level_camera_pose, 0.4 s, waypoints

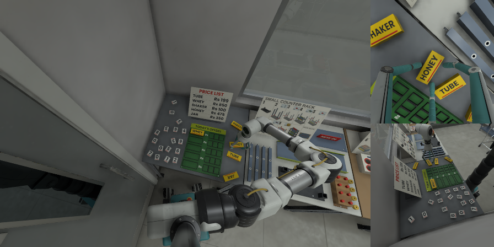R 370 1127 399, 0 100 0, -4 0 -100, 66, tips 0 -40 199, 33 20 199, -34 20 199. Base. Camera 1155, -1 89 46, 100 1 0
R592782350500600500496500400066t500500500i500500500m500500500 B500500500

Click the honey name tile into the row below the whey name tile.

R593785350500600500495500400060t500504500i497498500m503498500 B500501500
